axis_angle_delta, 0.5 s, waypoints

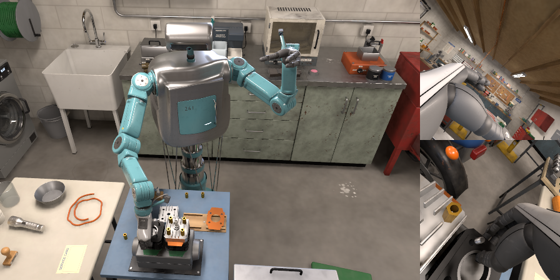R 606 -371 931, -23 10 -97, 87 -43 -25, 21, tips 15 28 124, 22 63 126, 5 64 125. L 512 151 1552, 27 -96 5, -92 -28 -27, 96, tips 15 12 123, 21 -106 124, 4 -106 125. Base. Camera 1383 -418 2015, -73 28 -62, 36 93 0

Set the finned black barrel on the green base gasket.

right position: -0.1 0.0 -0.1; rotation: 0.37 0.90 -0.23 0.1; gripper: 2.7; thumb: 0.0 -0.3 0.0; index: 0.0 0.3 0.0; middle: 0.0 0.3 0.0
left position: -0.1 0.0 0.0
base: 0.0 0.0 0.0
